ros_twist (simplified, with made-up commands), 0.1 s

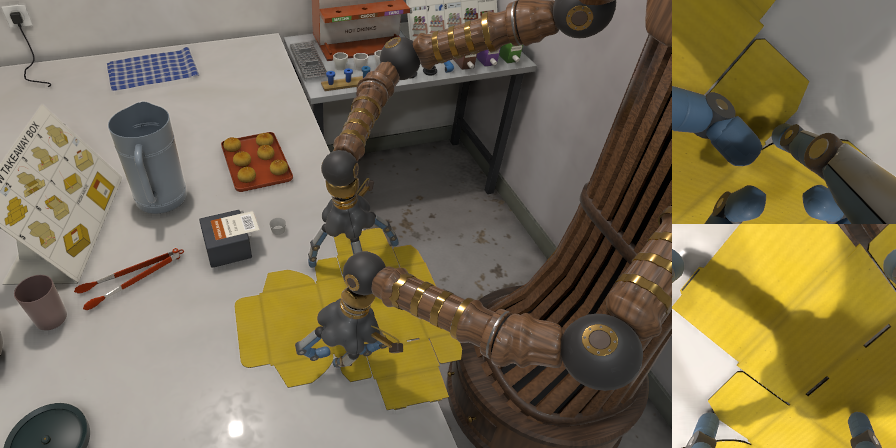R 629 -152 780, -13 0 -99, 3 100 0, 195, tips 0 -110 179, 109 0 179, 0 109 179, -110 0 178. L 750 146 768, 19 0 -98, 4 100 1, 14, tips 0 -1 178, 34 0 132, 0 -34 132, -34 0 132. Base. Camera 919 797 1836, -18 -70 -69, -97 25 0

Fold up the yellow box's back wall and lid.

right_twist: {linear: {x: 0.000, y: 0.000, z: 0.000}, angular: {x: 0.00, y: 0.00, z: 0.00}}
right_gripper: {position: 0.195}
right_thumb: {thumb_x: 0.000, thumb_y: 0.000, thumb_z: 0.000}
right_index: {index_x: 0.000, index_y: 0.000, index_z: 0.000}
right_middle: {middle_x: 0.000, middle_y: 0.000, middle_z: 0.000}
right_ring: {ring_x: 0.000, ring_y: 0.000, ring_z: 0.000}
left_twist: {linear: {x: 0.005, y: 0.003, z: 0.000}, angular: {x: 0.00, y: 0.00, z: 0.00}}
left_gripper: {position: 0.019}
left_thumb: {thumb_x: 0.000, thumb_y: 0.000, thumb_z: 0.000}
left_index: {index_x: 0.000, index_y: 0.000, index_z: 0.000}
left_middle: {middle_x: 0.000, middle_y: 0.000, middle_z: 0.000}
left_ring: {ring_x: 0.000, ring_y: 0.000, ring_z: 0.000}
cmd_vel: {linear: {x: 0.000, y: 0.000}, angular: {z: 0.00}}
